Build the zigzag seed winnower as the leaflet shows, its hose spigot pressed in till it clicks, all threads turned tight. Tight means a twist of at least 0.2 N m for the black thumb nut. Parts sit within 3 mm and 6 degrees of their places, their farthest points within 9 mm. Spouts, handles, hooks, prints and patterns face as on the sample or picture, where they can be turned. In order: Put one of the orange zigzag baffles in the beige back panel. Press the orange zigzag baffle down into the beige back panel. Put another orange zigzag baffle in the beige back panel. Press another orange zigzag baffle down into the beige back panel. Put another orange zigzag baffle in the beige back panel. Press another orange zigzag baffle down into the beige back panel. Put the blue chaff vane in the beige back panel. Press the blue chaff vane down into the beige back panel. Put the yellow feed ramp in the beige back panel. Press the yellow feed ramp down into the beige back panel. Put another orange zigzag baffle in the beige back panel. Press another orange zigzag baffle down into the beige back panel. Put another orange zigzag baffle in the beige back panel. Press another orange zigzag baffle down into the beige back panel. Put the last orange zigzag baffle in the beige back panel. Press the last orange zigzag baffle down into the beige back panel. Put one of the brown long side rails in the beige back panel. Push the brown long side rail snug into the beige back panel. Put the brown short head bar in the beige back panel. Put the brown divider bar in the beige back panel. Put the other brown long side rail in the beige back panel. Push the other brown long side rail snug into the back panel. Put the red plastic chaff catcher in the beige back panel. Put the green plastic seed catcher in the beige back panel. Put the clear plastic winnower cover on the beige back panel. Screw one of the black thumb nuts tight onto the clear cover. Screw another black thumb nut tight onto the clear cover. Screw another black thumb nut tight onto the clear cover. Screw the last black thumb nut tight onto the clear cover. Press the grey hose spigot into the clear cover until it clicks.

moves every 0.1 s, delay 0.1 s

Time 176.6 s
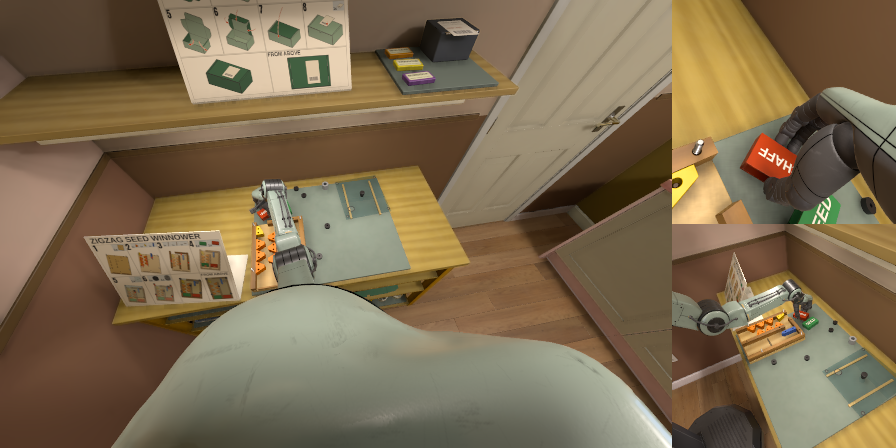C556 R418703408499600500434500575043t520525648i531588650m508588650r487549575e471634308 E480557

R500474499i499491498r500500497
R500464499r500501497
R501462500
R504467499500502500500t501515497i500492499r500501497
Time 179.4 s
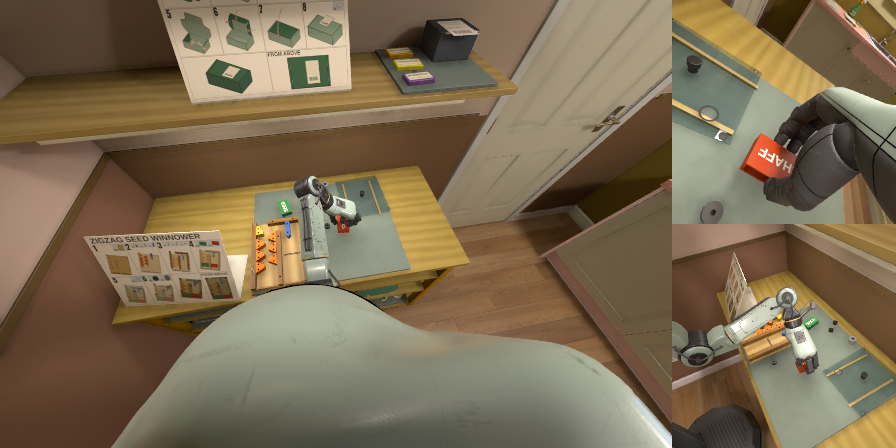C556 R506692380499600500600501504043t519525648i531587650m508587650r487551567e487649291 E480557

R500530500
R500518500
R500508500
Rt502515497m499493498
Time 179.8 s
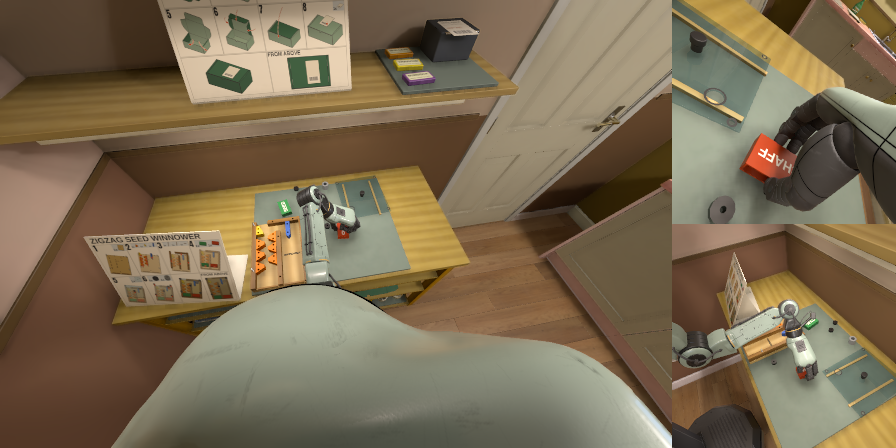C556 R506701380500600500600500505043t519525648i531587650m508587650r487551567e487649289 E480557

hold
hold
R499504500501501499500
R499507500502501498500
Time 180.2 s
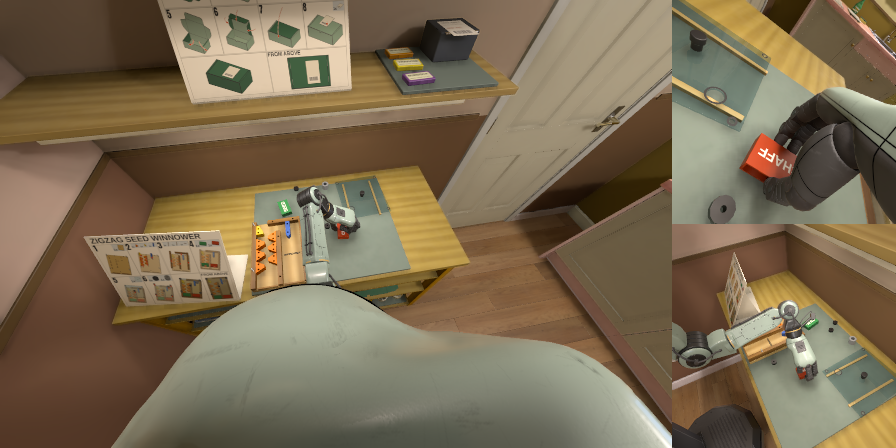C556 R506702380500600501600500504043t520525648i531587650m508587650r487551567e487649289 E480557

R499507500
R499505499
R500502499501500500500
hold
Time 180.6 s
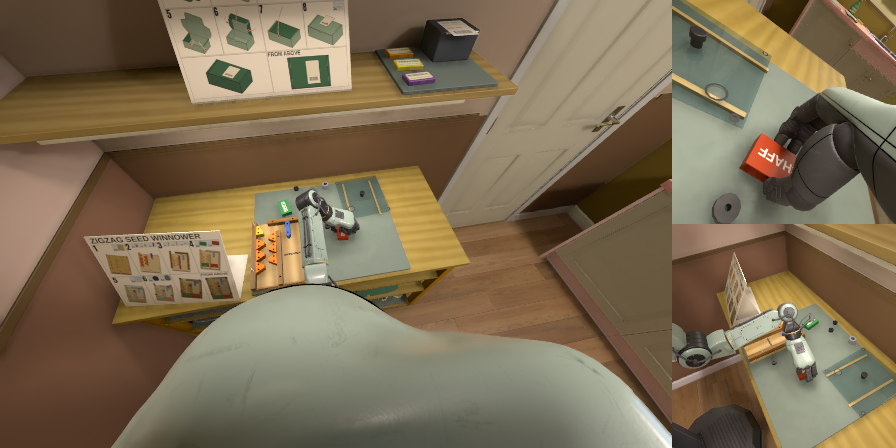C556 R506704380501600503600498504043t520525648i531587650m508587650r487551567e487650288 E480557

R500500500
hold
Rt501511499i499494499m500495499
Rt500504500i500498500m500498500
Rt500499500i500501500m500501500
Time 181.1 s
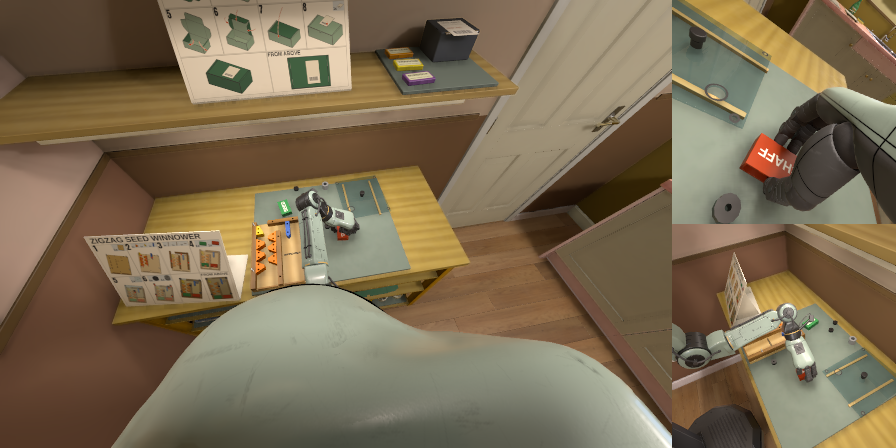C556 R506704380501600503600498504043t520524649i531587650m508587650r487551567e487650288 E480557

hold
Ri500501500m500501500
Rt500499500i500501500m500501500
Rt500497500i500503500m500503500
Rt500493500i500507500m500507500r500499503
R500498500t500491500i500510500m500509500r500499506
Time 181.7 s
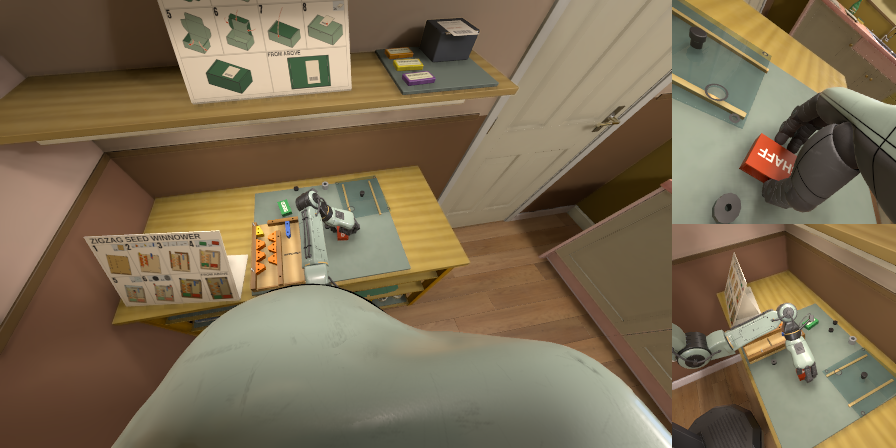C556 R506704380501600503600498504053t520520649i531592650m508592650r487551568e487650288 E480557

R500492500m500508500r500499506
R500486500499498501500r500499507
R500482500499492500500t500498500r500499506
R500483500498486500500r500498505
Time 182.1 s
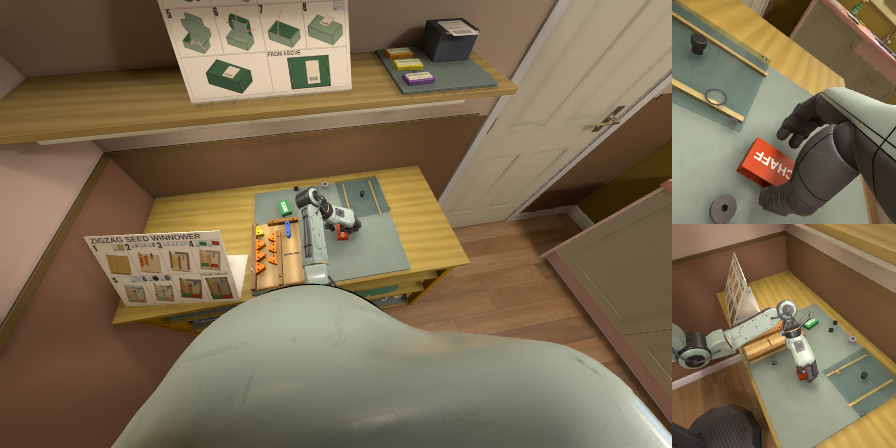C556 R506699380501600502600499509067t520513649i531599650m508600650r487549577e487650287 E480557

R500490500497479500500r500499503
R500497501497473499500
R500500500497470498500
R500500500497470498500
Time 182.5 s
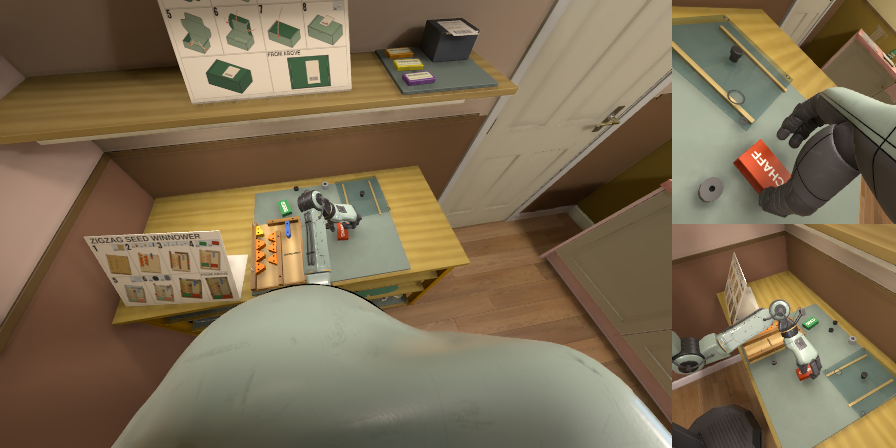C556 R506696380502600498589499546068t520513649i531599650m508600650r487548580e489654280 E480557

R499500500497469498500
R499500500498469498500
R499500500498469498500
R500500500498469498500
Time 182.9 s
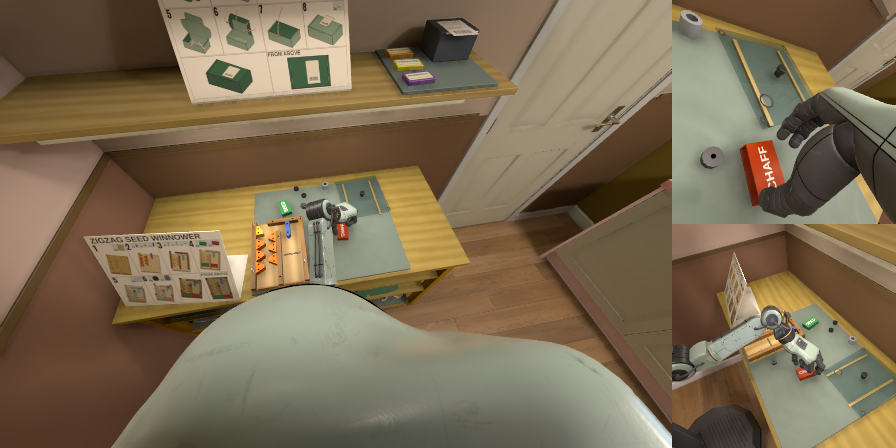C556 R506696381507600495558499582068t520513649i531599650m508600650r487548580e492656272 E480557

R499500499499470497500
R499500499499470497500
R499501499499469497500
R500500499500469497500
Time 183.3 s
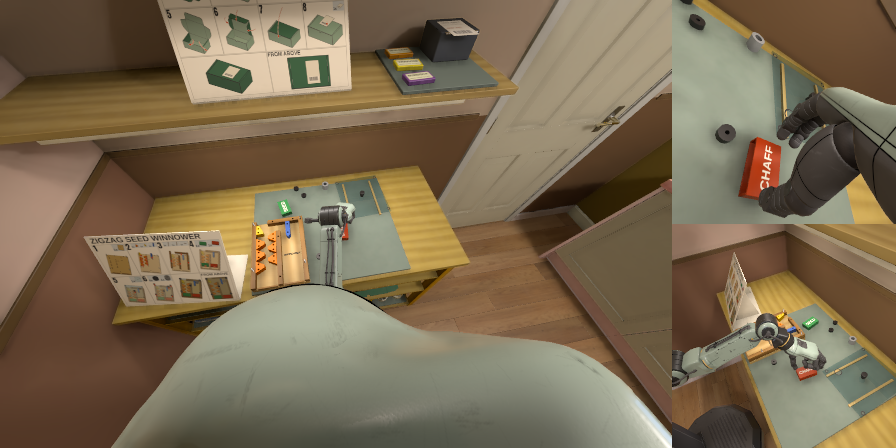C556 R505696381514599498514500599068t520513649i531599650m508600650r487548580e494657267 E480557

R500501499500470497500
R500500499500470496500
R500500499501469496500
R500501498501469497500
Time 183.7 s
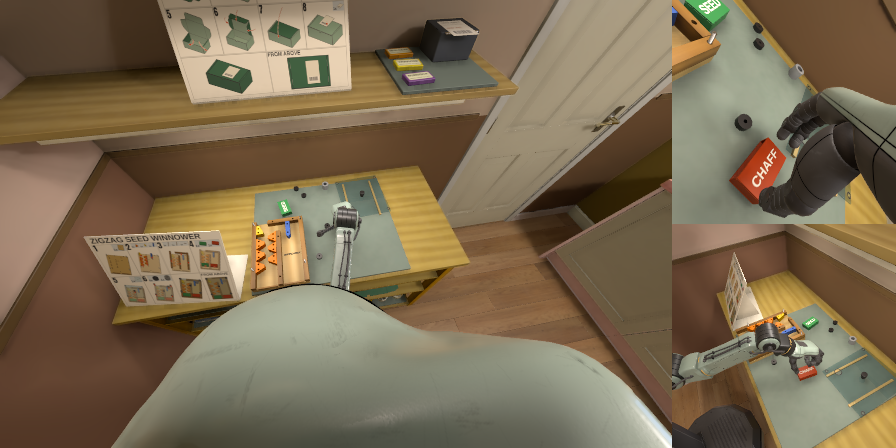C556 R505696380519598507468500595068t520513649i531599650m508600650r487548580e497657266 E480557

R500501498501469497500
R500500499502469497500
R501500499502469498500
R501501498502469498500
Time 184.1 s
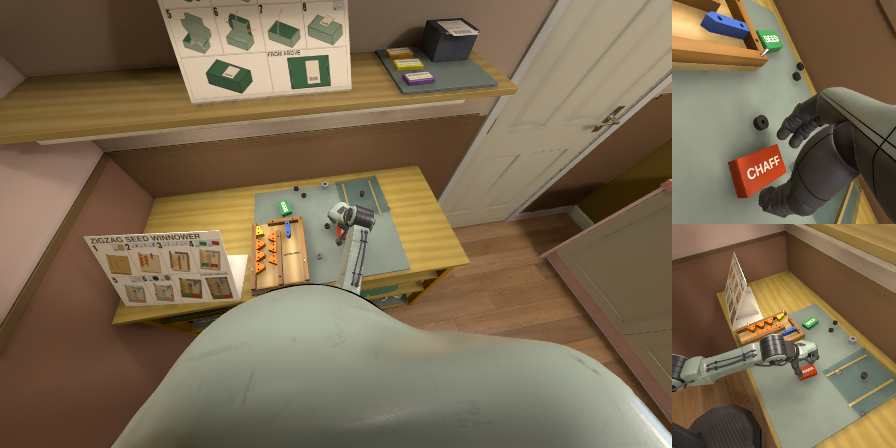C556 R505696380517597518428499569068t520513649i531599650m508600650r487548580e500656271 E480557

R501501498502470498500
R501500499502470498500
R502500499503469498500
R502500499503470499500
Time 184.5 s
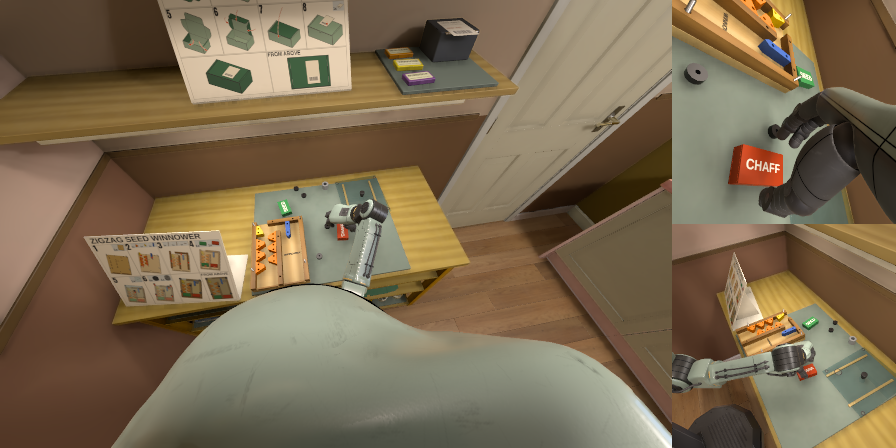C556 R505696380509595529404500529068t520513649i531599650m508600650r487548580e505654279 E480557

R501500499502474500500
R501500500501480500500
R501501500501487499500
R501500500501493500500
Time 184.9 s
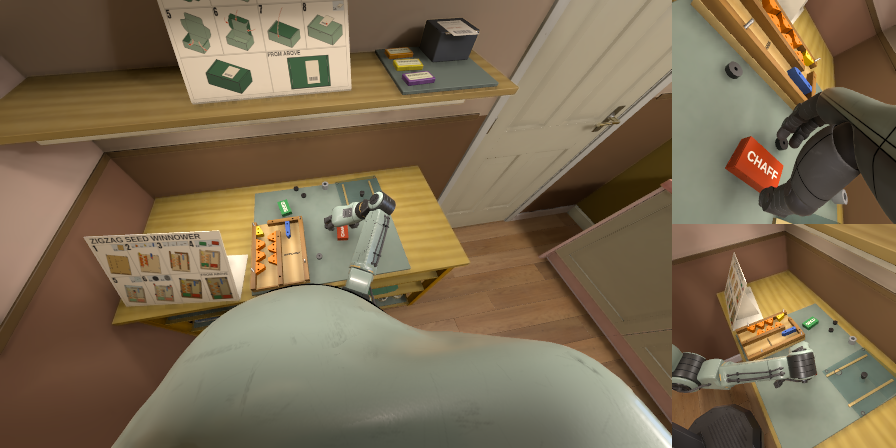C556 R505696380499594534400500498068t520513649i531599650m508600650r487548580e508650286 E480557

R500500500500498500500
hold
hold
R500507500t500501500m500499500
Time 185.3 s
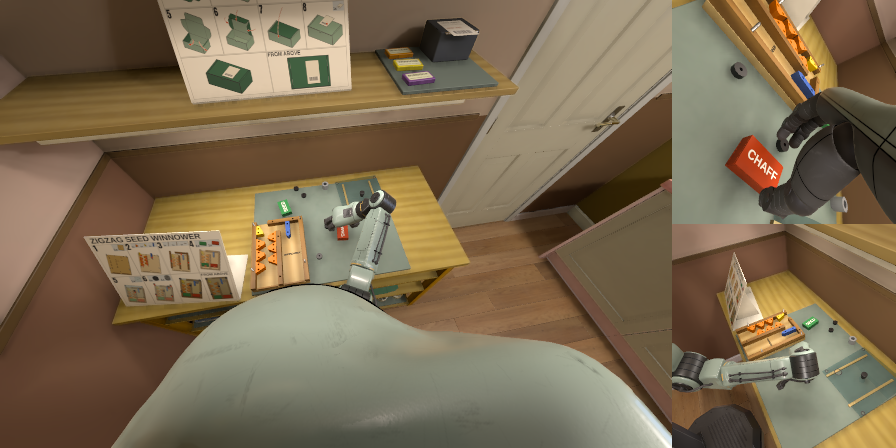C556 R505696380498594534400500496068t520513649i531599650m508600650r487548580e508650286 E480557

R500514499500501500500t500505500i500496500m500496500
R500517499m500495500
R500514500t500505500i500495500m500495500
R500510500t500504500i500495500m500495500
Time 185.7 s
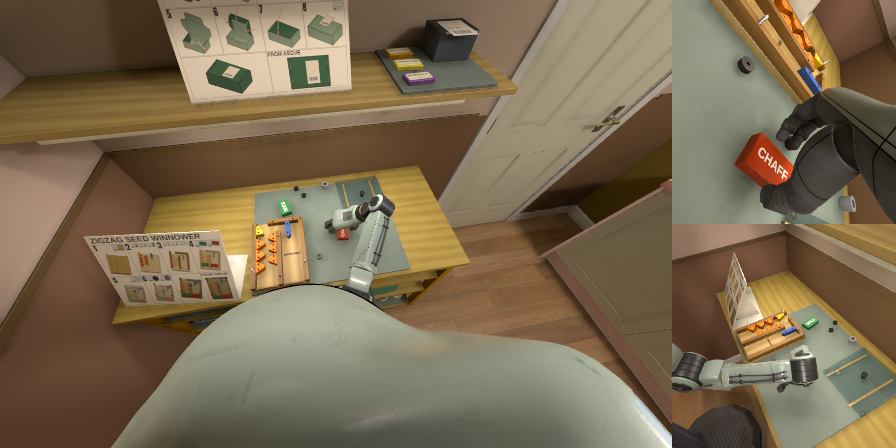C556 R506702380499594534400500497059t520517649i531595650m508595650r487548580e508650286 E480557

R500506500t500504500i500494500m500495500
Rt500504500i500494500m500495500
Rt500504500i500494500m500495500
Rt500504500i500494500m500495500
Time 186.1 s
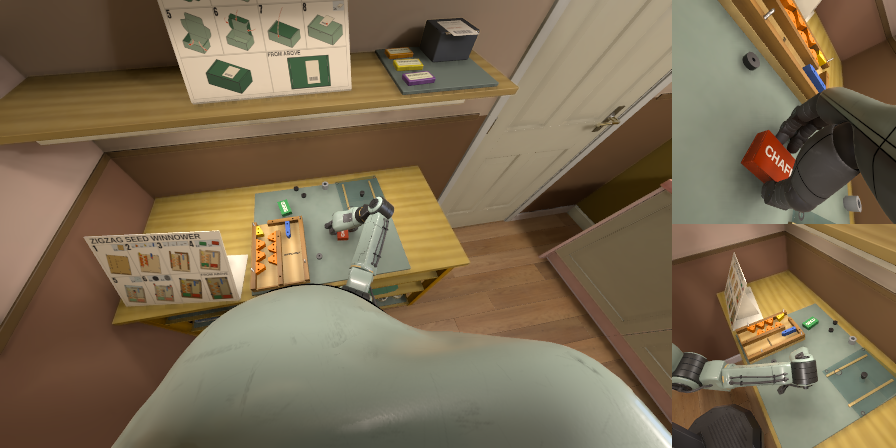C556 R506704380499594534400500497048t520522649i531588650m508589650r487548580e508650286 E480557

Rt499504500i500493500m500495500
Rt500499500i499498500m500498500
Rt500506499i499497499m500498499r500500499
R499499500t501513498i499495498m500496498r500500496
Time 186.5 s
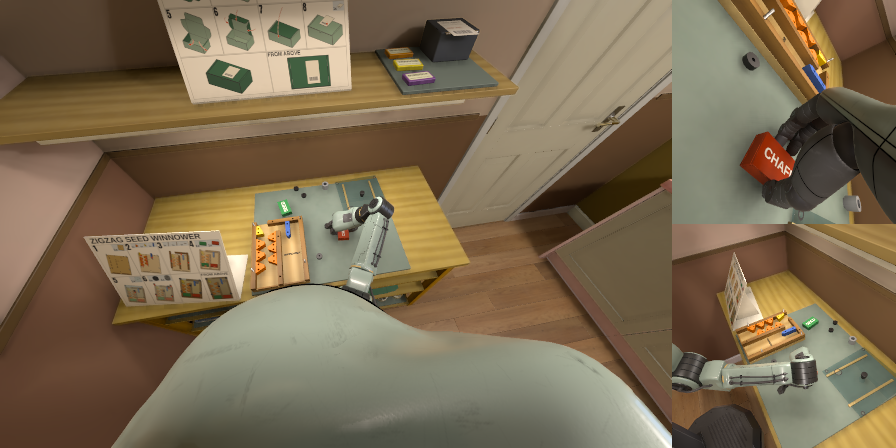C556 R506704380499594534400500497045t519521649i531585650m508586650r487548580e508650286 E480557

R499494499t501518497i499492498m500494498
R498487498500501500500t501516497r500500496
R493477493500506500500t501516497i499492498m500493498r500500497
R487468487500511500500m500492498r500500497
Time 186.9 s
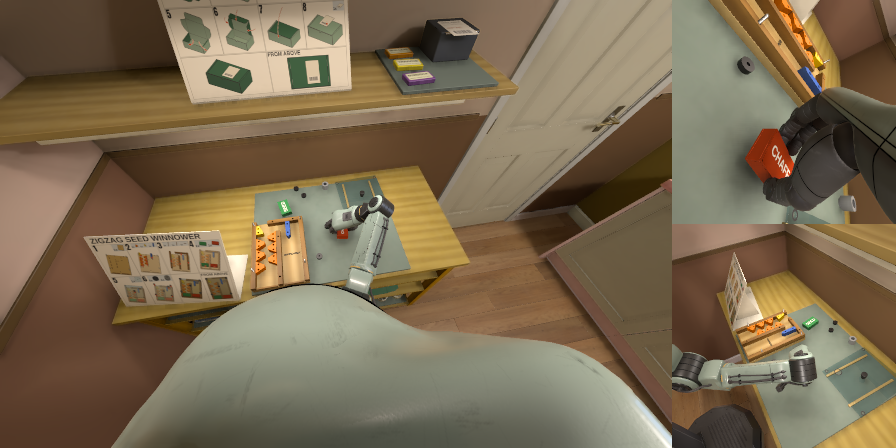C556 R504698378500594534400500501041t520525648i530583650m508586650r487549574e507651283 E480557

R482467481500514500500i500493499r500501497
R478470478500517500500
R476474477500519500500m500492498r500501497
R472478473500522500500
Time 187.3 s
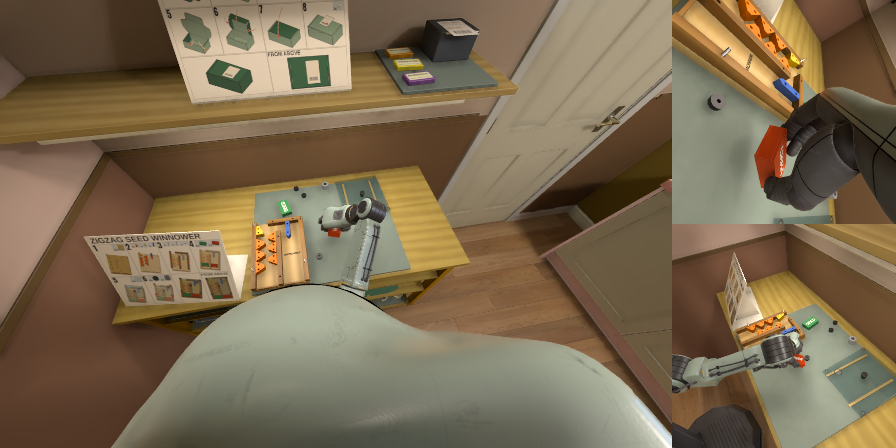C556 R496685370509594533403500525038t520526648i531582650m508585650r487550571e500657269 E480557

R468482469500525501500r500501497
R467488468500526501500
R469495469500525500500
R471499471500523500500r500501499
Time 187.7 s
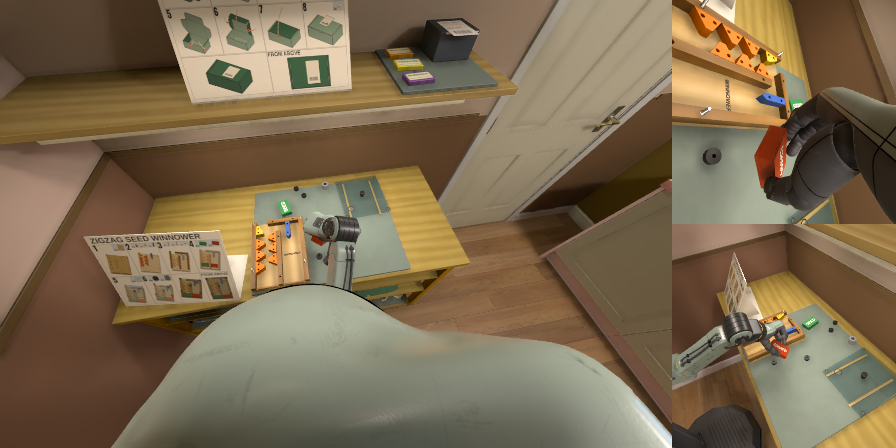C556 R482679356521594527420501560038t520526648i531582650m508585650r487551568e494660249 E480557

R474500474500521501500
R476500477500520501500
R477501478500518501500
R478501478500518500500
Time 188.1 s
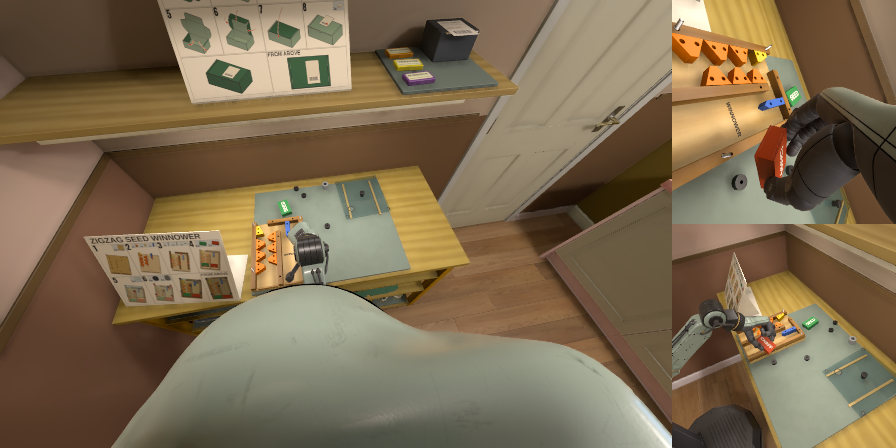C556 R471679345528594519442500582038t520526648i531582650m508585650r487551568e496659236 E480557

R478500478500518500500
R478500478500518501500
R478500479500518501500
R478500479500518500500
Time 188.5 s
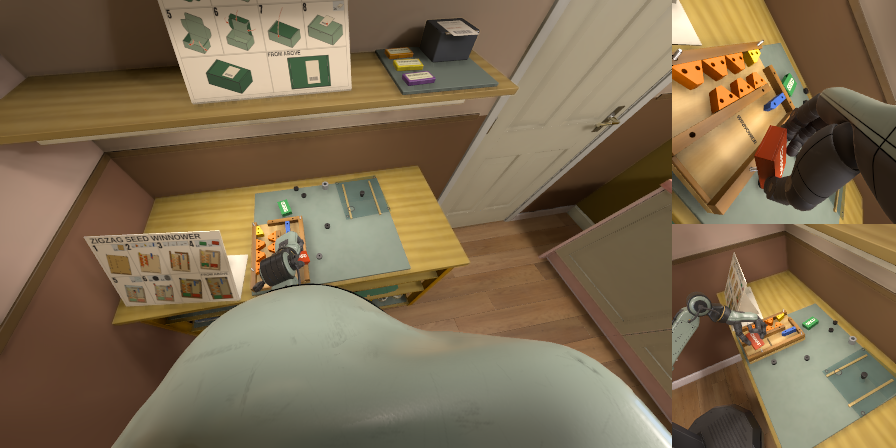C556 R462679335532594512467499594038t520526648i531582650m508585650r487551568e500659235 E480557

R482500483500515500500
R489500489499509500500
R495500495499505500500
hold
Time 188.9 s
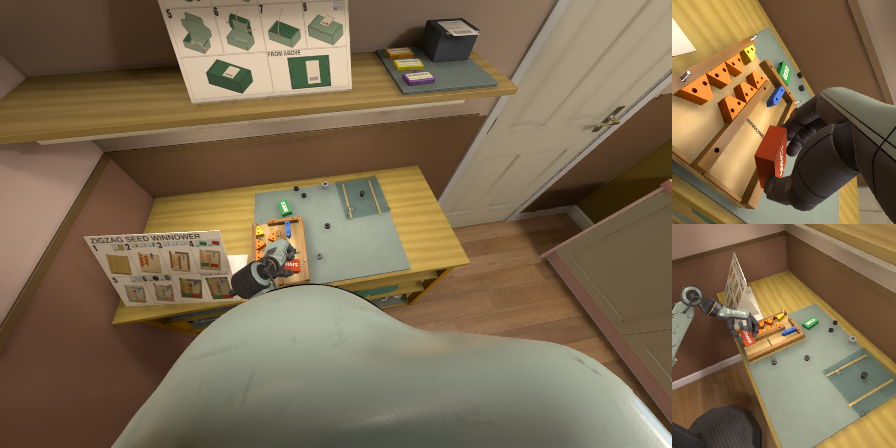C556 R457679329534594507483499599038t520526648i531582650m508585650r487551568e500660238 E480557

R500500500
hold
hold
R500502500
R500509500e499509500
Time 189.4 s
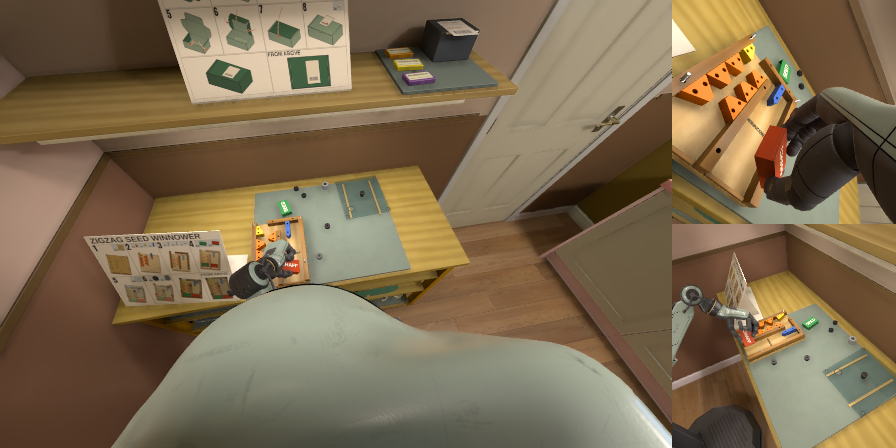C556 R456680329533594506483500599038t520526648i531582650m508585650r487551568e499660238 E480557

R500517500e499518501
R500521500e499522500
R500520500t502514498i499494499e500521500
R500517500e499519501
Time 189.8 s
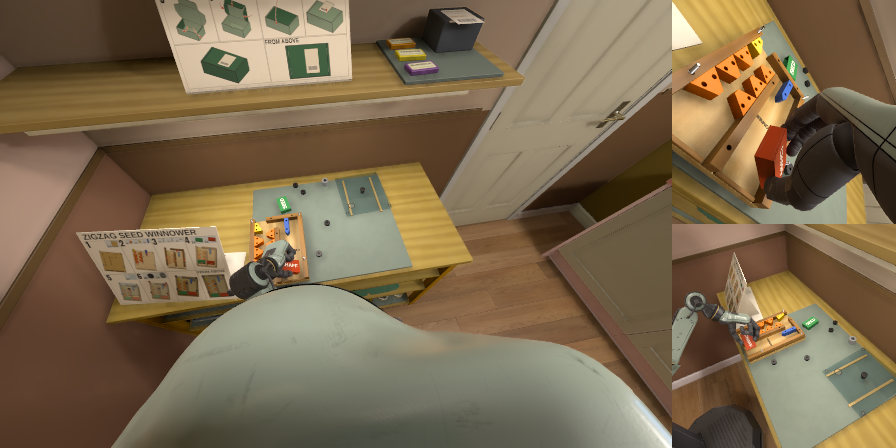C556 R456680329533594506483500599038t520526648i531582650m508585650r487551568e499659238 E480557

R500509500e499511501
hold
hold
hold
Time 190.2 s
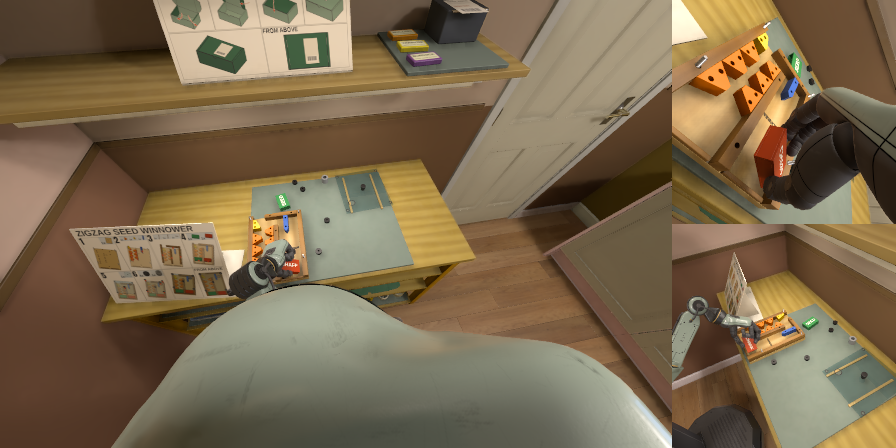C556 R456679329533594506483500599038t520526649i531582650m508585650r487551568e499660239 E480557

hold
R500494500
R500486500
R502479501
R505476503500500499500
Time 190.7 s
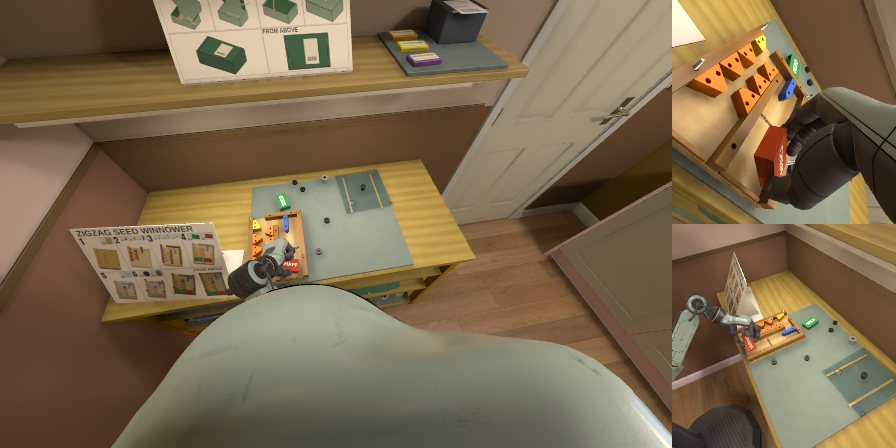C556 R456675329533594506483499599038t520526649i531582650m508585650r487551568e497660240 E480557

R514483508500500496500
R524492515501500493500
R536498522501501489500
R545500527502501487500
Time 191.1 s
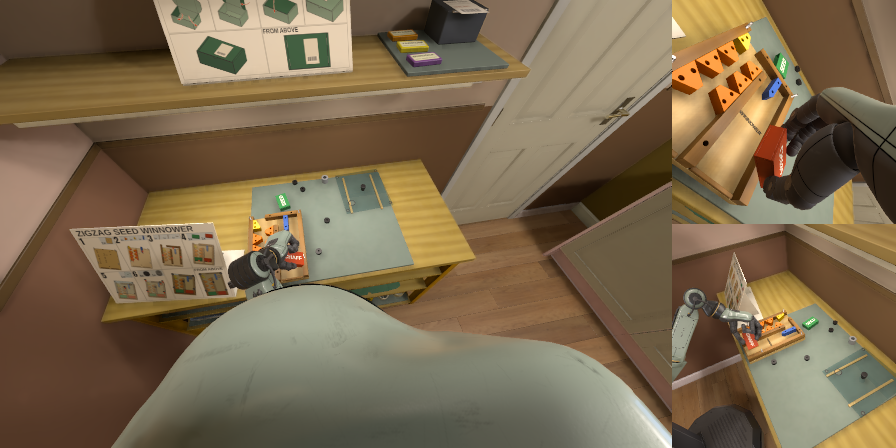C556 R465669334540591507483500599038t520526649i531582650m508585650r487551568e495660243 E480557

R549501529503500486500
R550502529503500485500
R550504530503500485500
R550508530503500485500
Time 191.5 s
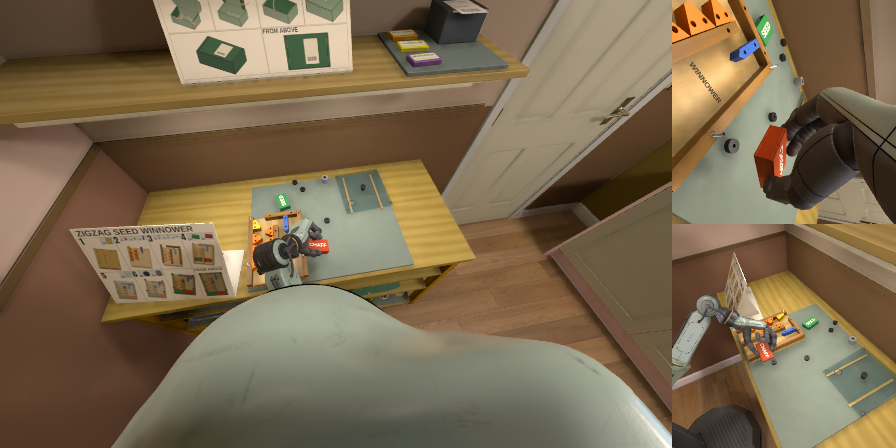C556 R487669347558581509484501599038t520526649i531582650m508585650r487551568e494660244 E480557

R550520530503499485500
R549531529503499485500
R547538527503500486500
R541539525503499488500
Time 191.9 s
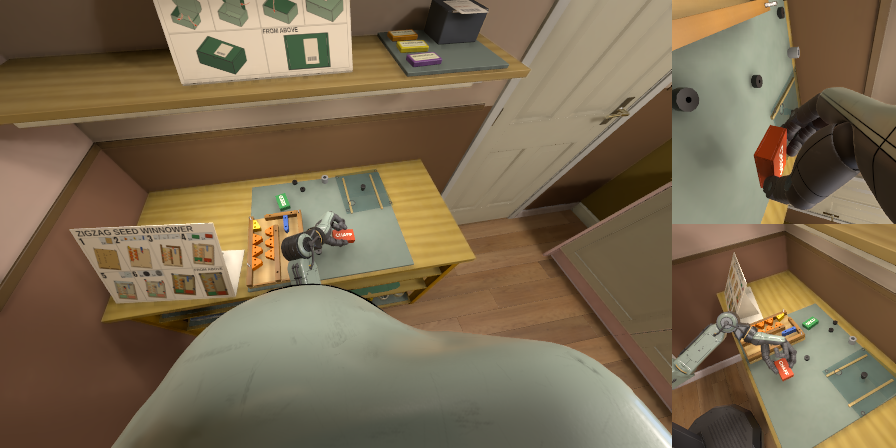C556 R510679360574566511484502599038t520526649i531582650m508585650r487551568e494660244 E480557

R529532518502499491500
R517521510502499494500
R508510504
R502503501
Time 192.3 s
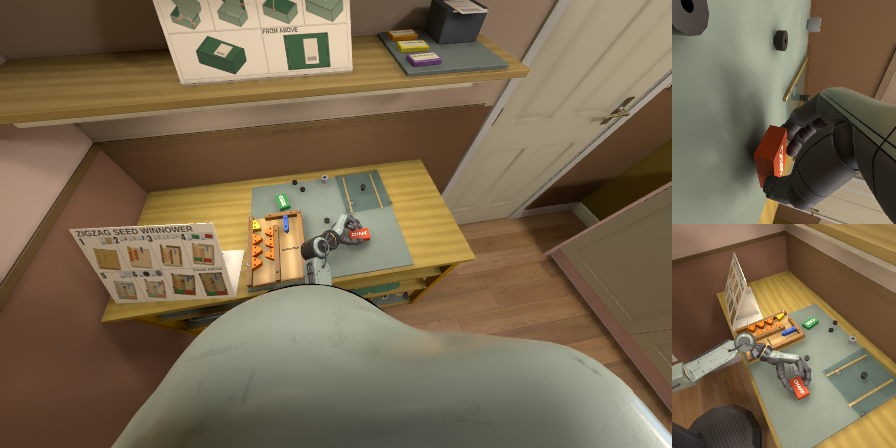C556 R522690366582557512484502599038t520526649i531582650m508585650r487551568e493660245 E480557

hold
hold
hold
R499504499499500500500
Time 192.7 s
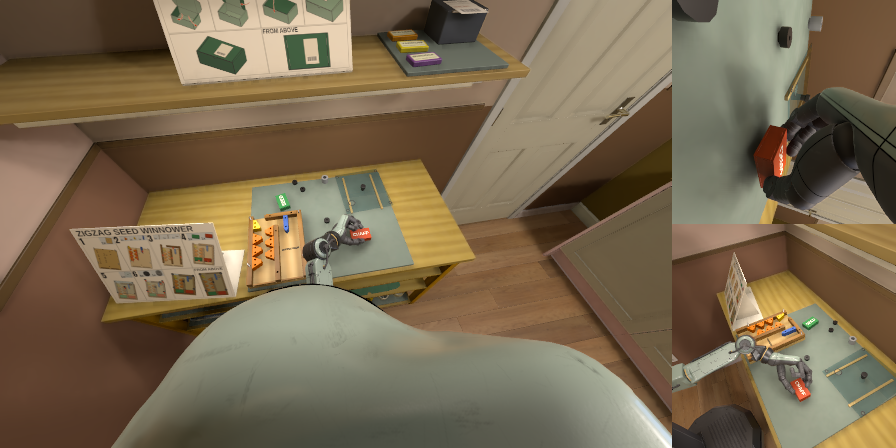C556 R522690367581557513484501599038t520526649i531582650m508585650r487551568e494660245 E480557

R499508499
R499508499
R499506500t500514497m499491497
hold
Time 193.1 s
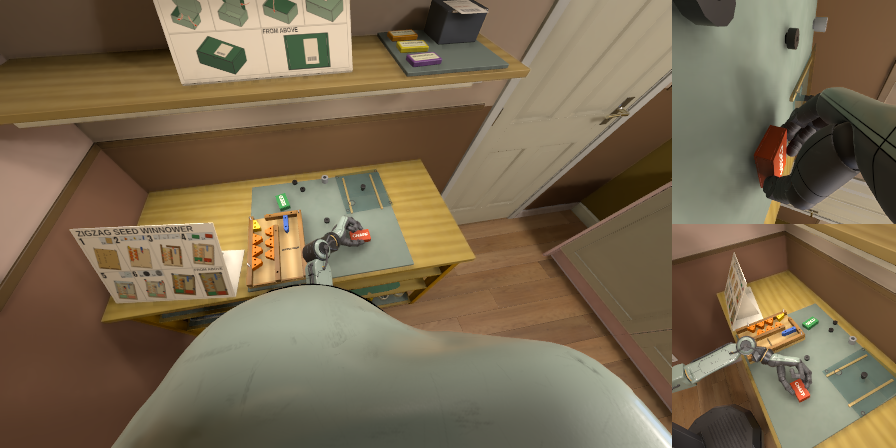C556 R522693366582557512484502599038t520526649i531582650m508585650r487551568e494660245 E480557

hold
hold
Rt500507499i500497500m500496499
Rt501500500i501500500m501500500
Rt500499500i500501500m500501500
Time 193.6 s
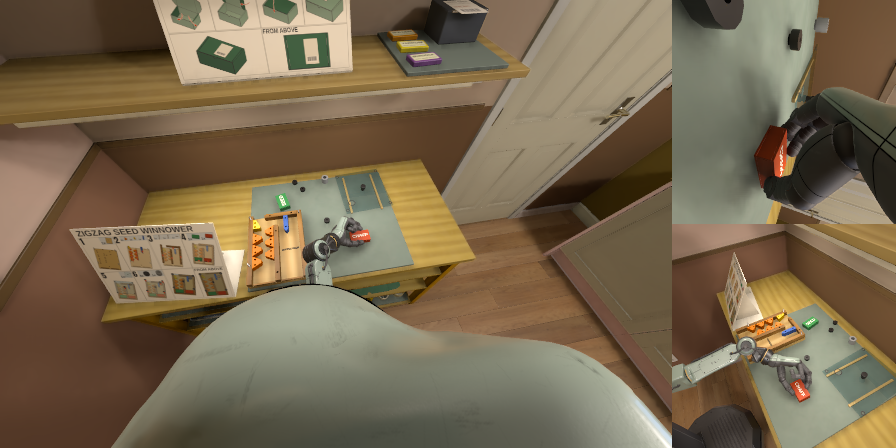C556 R522693366581557512484502599038t520526649i531582650m507585650r487551568e494660245 E480557

hold
Rt500499500i499501500m500502500
Rt500499500i500501500m500502500
Rt500495500i500506500m500505500r500500501
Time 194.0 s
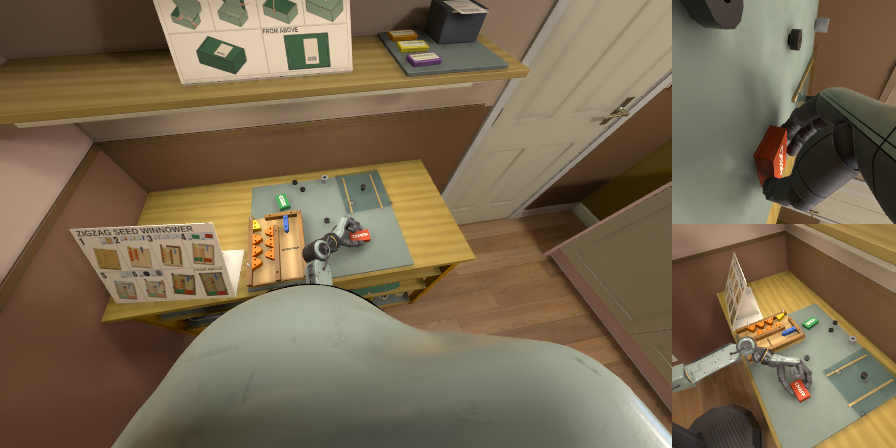C556 R522693366581557512484502599042t520524649i531584650m508587650r487551568e494660245 E480557

Rt500492500i500512500m500508500r500498505
Rt499490500i499517499m500510500r500499506
Rt499491500m500509500r500499506
Rt500495500i500505500r500499506
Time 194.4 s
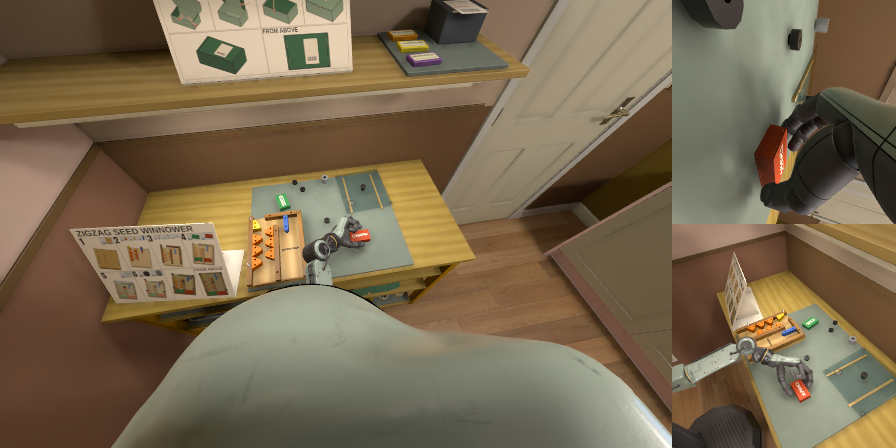C556 R522693366581557512484502599065t519514649i530600650m508597650r487550574e494660245 E480557

Rt500498500r500499505
Rr500499504
Ri500499500
hold
hold
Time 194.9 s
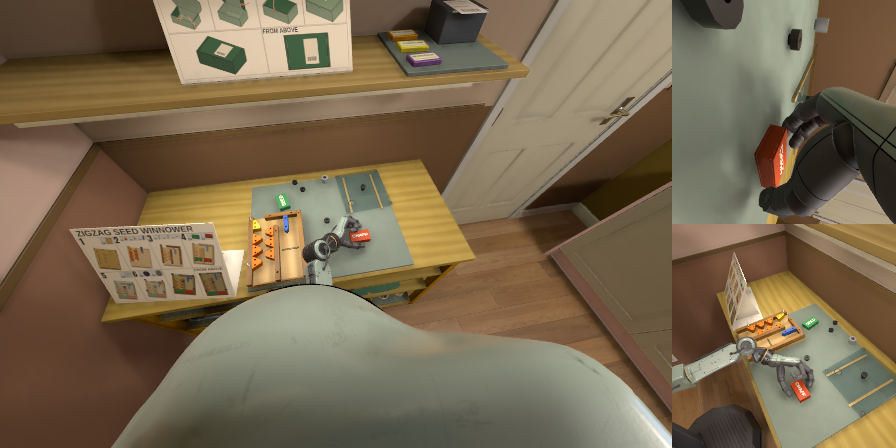C556 R522693366581557512484502599068t519512649i531600650m508599650r487549579e494660245 E480557

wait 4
R500494500
R501488500499500501500
R501482500499500506500
R502479500498500511500
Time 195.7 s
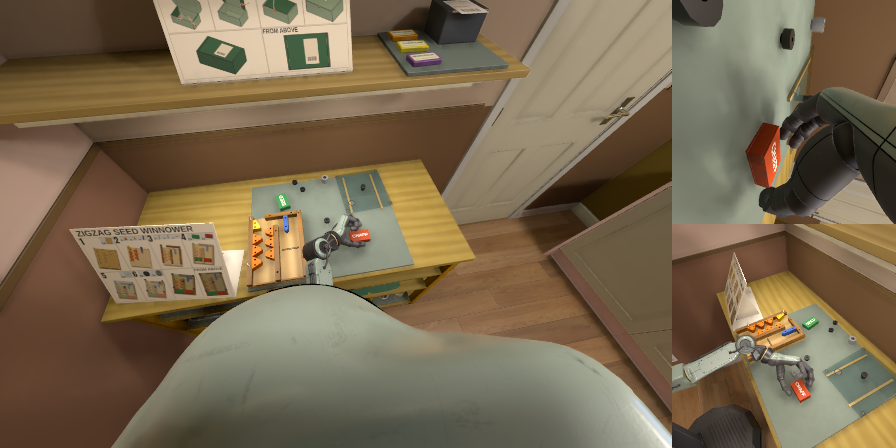C556 R522689366579560512483502599068t519512649i531600650m508599650r487549579e494660245 E480557

R504484501497501518500
R505491502496501523500
R505495502496501525500
R505497502496501527500
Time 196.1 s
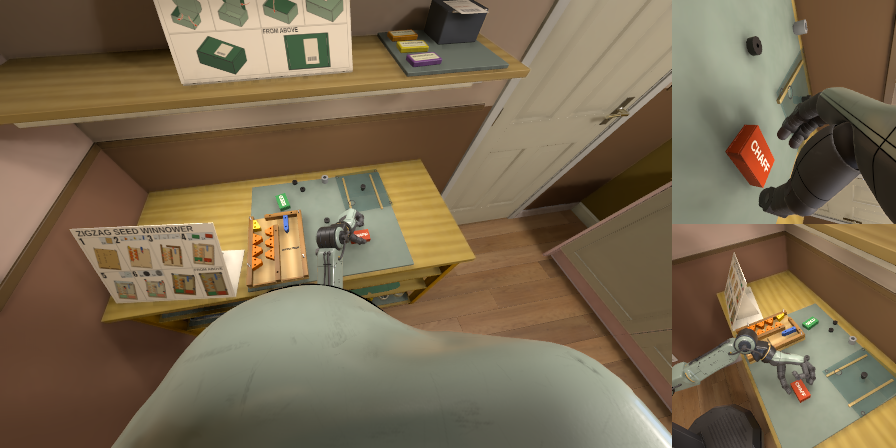C556 R523685367556582508484502599068t519512649i531600650m508599650r487549579e494660251 E480557

R506497502496500528500
R506498502496500529500
R506498502496500527500
R505498502497501524500
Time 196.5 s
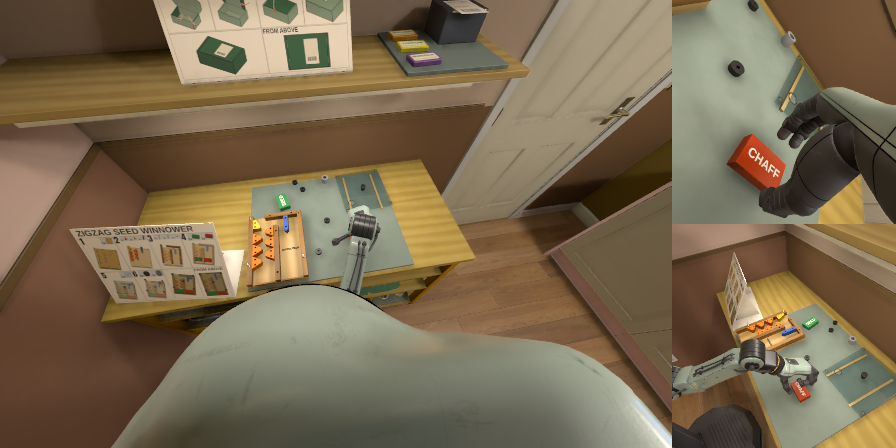C556 R523685367518598502483501599068t519512649i531600650m508599650r487549579e499658261 E480557

R503500501498501517500
R502500501498500510500
R500500500
R500500500500500501500
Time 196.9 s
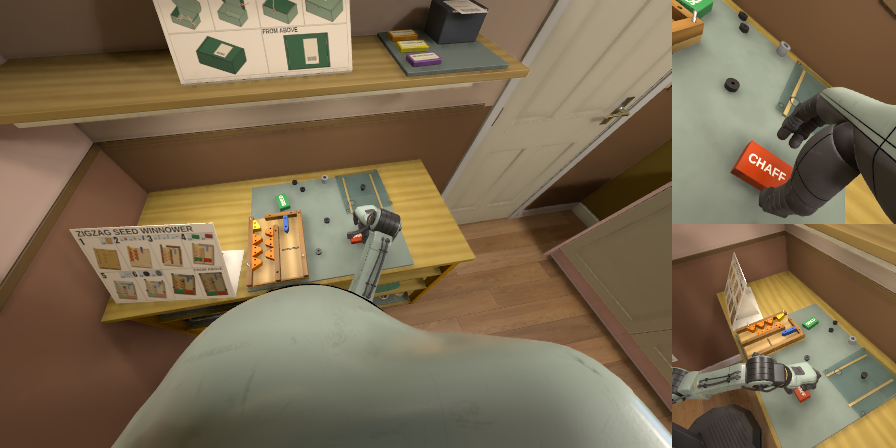C556 R524685367500600500483500599068t519512649i531600650m508599650r487549579e502658265 E480557

hold
hold
R500501500
R499507501t500504500i500496500m501496500
R498514501t500505500i500495500m501495500
